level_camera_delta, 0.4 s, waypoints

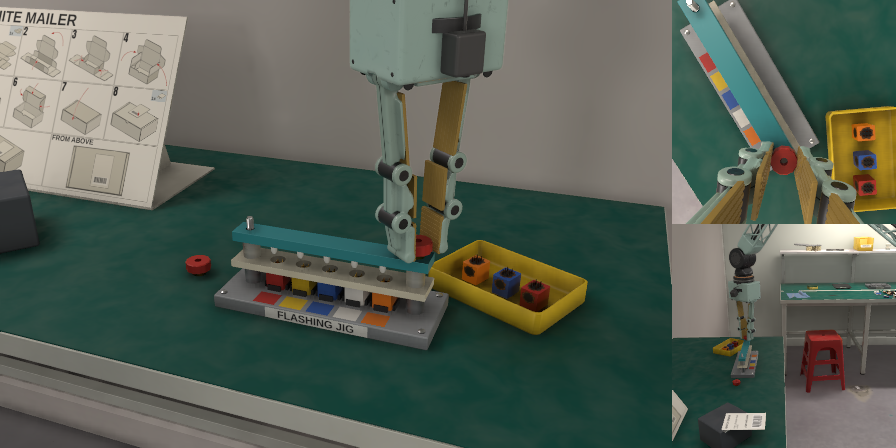R 81 306 643, 0 100 0, 86 0 51, 27. Camera 416, 0 42 91, 100 1 0

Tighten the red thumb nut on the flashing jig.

R500499500500553500490
